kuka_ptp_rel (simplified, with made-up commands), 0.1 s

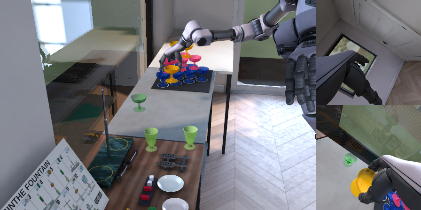R joints -8 52 102 31 -59 37, 463 -546 191, 0 1 -100, 93 -37 0, 64, tips 15 8 124, 24 88 125, 5 88 125, -12 43 55, -28 40 51. L joints 20 19 138 -39 -109 8, 386 465 476, 10 57 -81, -68 -56 -48, 96, tips 15 12 123, 26 -105 124, 5 -106 125, -16 -106 122, -40 -102 103. Torso joints 740. Base. Camera 750 1012 762, -12 -89 -44, -99 14 -1

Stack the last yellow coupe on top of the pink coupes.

R: PTP_REL {A1 0.04, A2 2.28, A3 -2.41, A4 1.16, A5 0.91, A6 2.23}
R: GRIP(49.6)
